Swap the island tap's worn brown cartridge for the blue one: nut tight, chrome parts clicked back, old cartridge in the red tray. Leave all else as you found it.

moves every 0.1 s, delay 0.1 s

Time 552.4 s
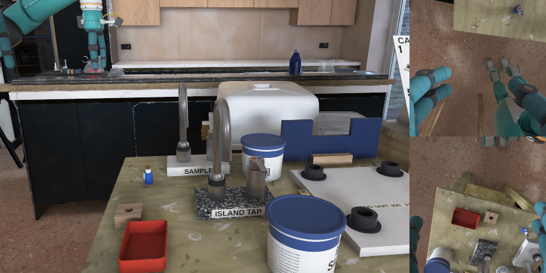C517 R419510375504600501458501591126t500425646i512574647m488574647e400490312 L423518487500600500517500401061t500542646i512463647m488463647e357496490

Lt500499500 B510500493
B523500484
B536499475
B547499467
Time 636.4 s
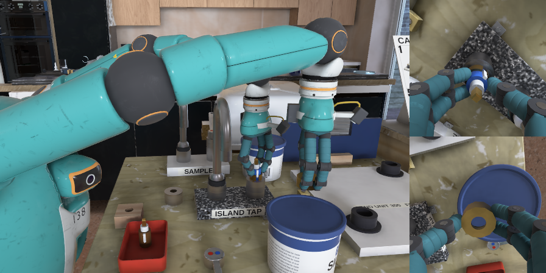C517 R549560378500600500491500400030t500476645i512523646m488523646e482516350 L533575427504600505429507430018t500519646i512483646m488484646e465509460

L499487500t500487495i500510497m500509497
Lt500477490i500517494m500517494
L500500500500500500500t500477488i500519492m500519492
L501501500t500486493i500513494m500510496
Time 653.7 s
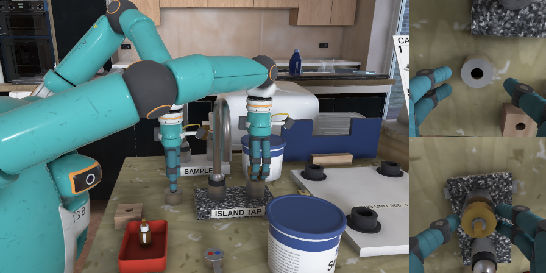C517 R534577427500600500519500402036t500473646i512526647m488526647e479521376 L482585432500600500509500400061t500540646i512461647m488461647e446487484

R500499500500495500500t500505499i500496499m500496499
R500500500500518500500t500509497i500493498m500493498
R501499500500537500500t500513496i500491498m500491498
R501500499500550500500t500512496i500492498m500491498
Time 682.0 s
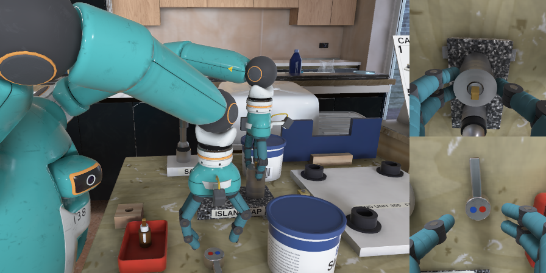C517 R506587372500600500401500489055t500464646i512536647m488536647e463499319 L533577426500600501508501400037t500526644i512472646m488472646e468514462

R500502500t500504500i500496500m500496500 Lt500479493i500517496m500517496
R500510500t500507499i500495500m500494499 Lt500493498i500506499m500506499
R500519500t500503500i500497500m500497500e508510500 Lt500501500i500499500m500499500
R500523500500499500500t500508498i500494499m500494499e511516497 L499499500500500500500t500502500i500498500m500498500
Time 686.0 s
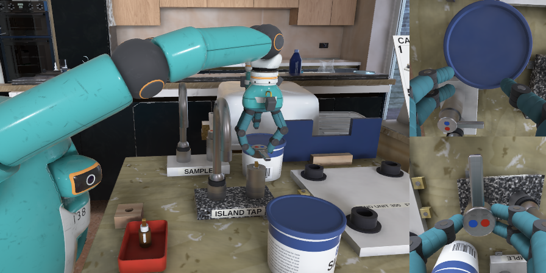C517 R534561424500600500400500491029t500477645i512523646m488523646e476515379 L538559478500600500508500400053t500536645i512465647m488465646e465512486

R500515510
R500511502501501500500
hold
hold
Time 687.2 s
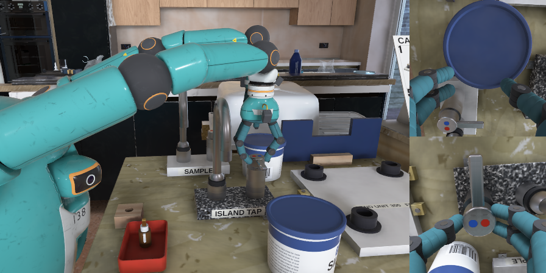C517 R534569427500600499400500492029t500477645i512523646m488523646e476518381 L538559477500600500508500400053t500536645i512465647m488465646e465512486

R500506500
R500512500
R500514500
R500518500
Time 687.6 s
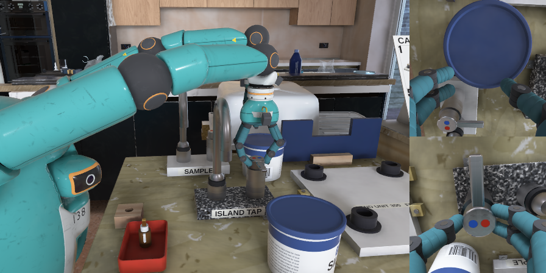C517 R534570427501600500400501492029t500476644i512523646m488522646e477518380 L538559477500600500508500400053t500536645i512465647m488465646e465512486

R500518500t500527488
Rt500530487i500476492m500477492
R501511501t500532485i500475491m500475491
R501506501
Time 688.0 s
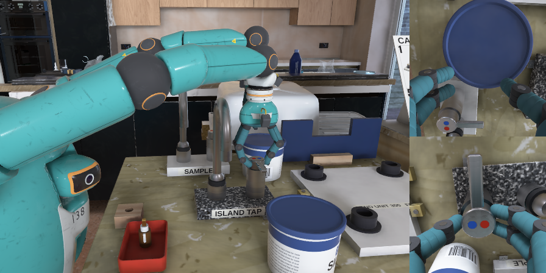C517 R534571427500600500400500492028t500476644i512522645m488522645e477518379 L538560477500600500508500400053t500536645i512465647m488465646e465513485

R501502501t500532485
R501498501
R500498500
R500498500
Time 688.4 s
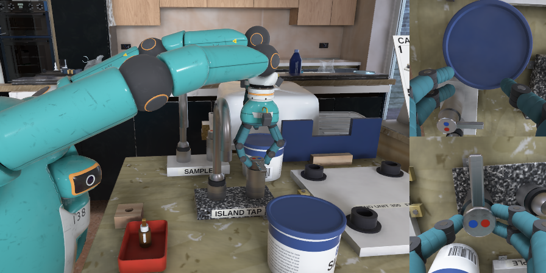C517 R534570427499600499400499492029t500477644i512523646m488522646e477518380 L538560477500600500508500400053t500536645i512465647m488465646e465512486

hold
Rt500530486
Rt500523491i500480493m500480493
Rt500508497i500493498m500493498
Rt500499500i500501500m500501500
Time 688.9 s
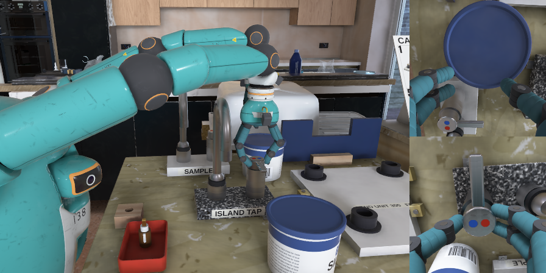C517 R534570427500600499400500492030t500476644i512523646m488523646e477518380 L538559477500600500508500400053t500536645i512465647m488465646e465512486

Rt500498500i500502500m500502500
Rt500498500i500503500m500503500
Rt500497500i500503500m500503500
Rt500490501i500510500m500511500
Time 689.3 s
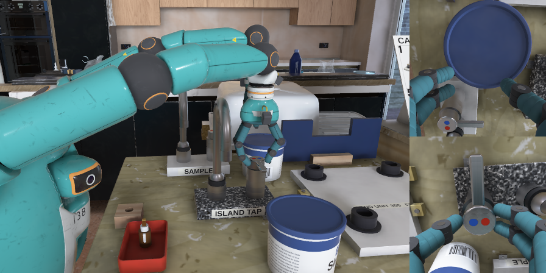C517 R534569427500600499400500492036t500474644i512527647m488526646e477518380 L538559477500600500508500400053t500536645i512465647m488465646e465512486

Rt500491501i500509500m500509500
Ri500506500
hold
R500499500
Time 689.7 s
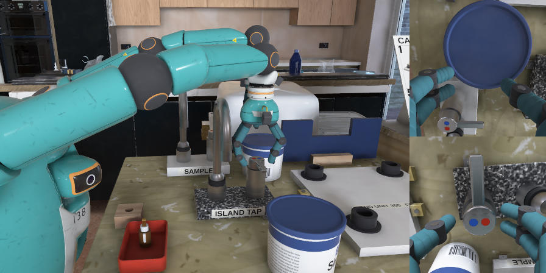C517 R534570427500600499400500492053t500465645i512535647m488535646e477518380 L538559477500600500508500400053t500536645i512465647m488465646e465512486

R500491500t500499500
R500481500
R500471496
R499466489
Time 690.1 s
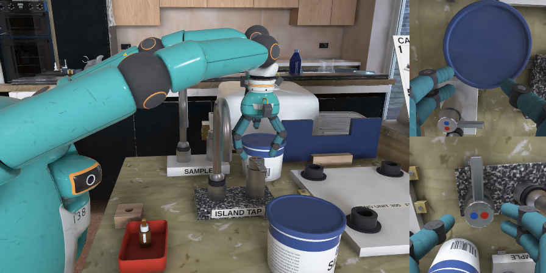C517 R534562426500600499400500492054t500464645i512535647m488535646e475517383 L538559477500600500508500400053t500536645i512465647m488465646e465512486

R498468479
R498474471501500500500
R498481472
R498488480
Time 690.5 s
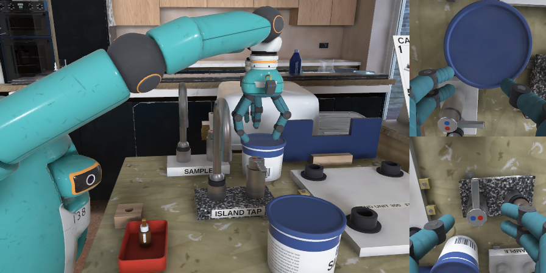C517 R533550416500600500400500492054t500464645i512535647m488535646e475508372 L538559477500600500508500400053t500536645i512465647m488465646e465512486

R499494491
R500498498
R500500500
hold
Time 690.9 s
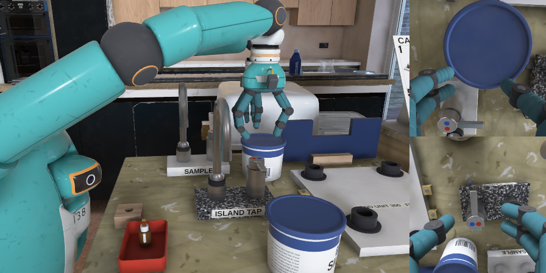C517 R533549413500600500400500492054t500464645i512535647m488535646e474507370 L538559478500600500508500400053t500536645i512465647m488465646e465512486

hold
hold
hold
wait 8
R500500500500500499500
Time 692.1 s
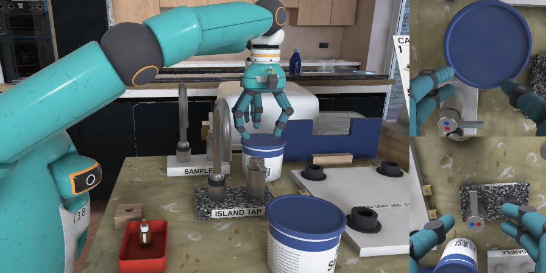C517 R533549413500600500400500492054t500464645i512535647m488535646e474507370 L538559477500600500508500400053t500536645i512465647m488465646e465512486

done
